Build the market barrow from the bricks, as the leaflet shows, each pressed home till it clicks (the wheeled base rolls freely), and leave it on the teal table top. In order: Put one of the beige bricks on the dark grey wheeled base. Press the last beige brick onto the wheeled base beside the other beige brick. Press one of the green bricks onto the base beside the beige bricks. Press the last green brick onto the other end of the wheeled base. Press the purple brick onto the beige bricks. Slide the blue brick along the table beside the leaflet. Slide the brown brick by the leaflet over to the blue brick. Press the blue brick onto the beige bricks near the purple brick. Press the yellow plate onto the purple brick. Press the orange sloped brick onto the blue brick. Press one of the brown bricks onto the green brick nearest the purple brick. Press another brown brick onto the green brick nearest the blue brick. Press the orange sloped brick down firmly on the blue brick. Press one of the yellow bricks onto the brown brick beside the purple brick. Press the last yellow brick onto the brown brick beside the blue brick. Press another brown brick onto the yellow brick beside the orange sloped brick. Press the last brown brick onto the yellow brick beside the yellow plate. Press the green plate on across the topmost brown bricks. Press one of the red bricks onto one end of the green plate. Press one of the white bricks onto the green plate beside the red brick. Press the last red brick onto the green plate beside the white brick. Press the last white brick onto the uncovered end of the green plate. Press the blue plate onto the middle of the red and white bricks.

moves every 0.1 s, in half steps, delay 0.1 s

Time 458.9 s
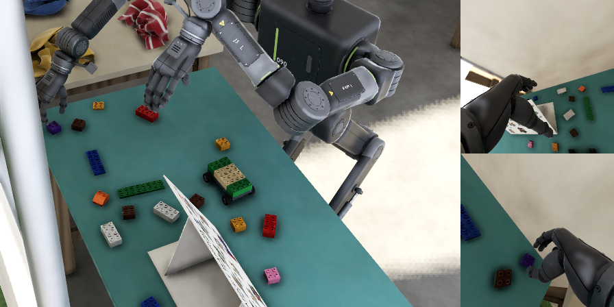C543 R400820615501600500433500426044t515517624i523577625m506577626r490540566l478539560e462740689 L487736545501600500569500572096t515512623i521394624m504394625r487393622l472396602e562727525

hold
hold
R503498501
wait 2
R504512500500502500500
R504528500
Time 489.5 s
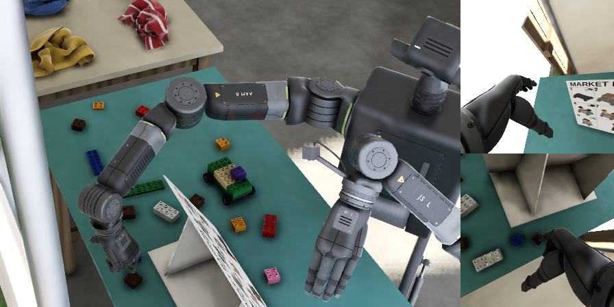C543 R459816488462588529580547462071t515488623i516604624m506544575r490540566l479539559e497740541 L563736427501600500544500590096t515512623i521394624m504394625r487393622l472396602e641727430

Ri507501500m499537546
Ri506501500m501557536
Rm501547515
Rm501527502
hold
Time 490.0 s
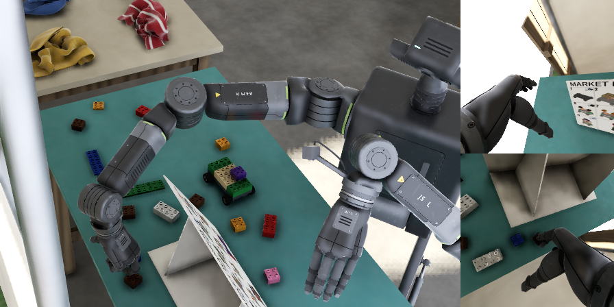C543 R460816488462588529580547462096t515488623i523605625m506597626r490540566l479539559e497740541 L563736427501600500544500590096t515512623i521394624m504394625r487393622l472396602e641727430

hold
R510498511488510494500t500505502i500494501m500494500
R516500524476522487500t500511502i500489501m500489500
R522504536465532479500t500512501i500489500m500489499
R524506542463538473500t500511500i500493499m500489500e501508590
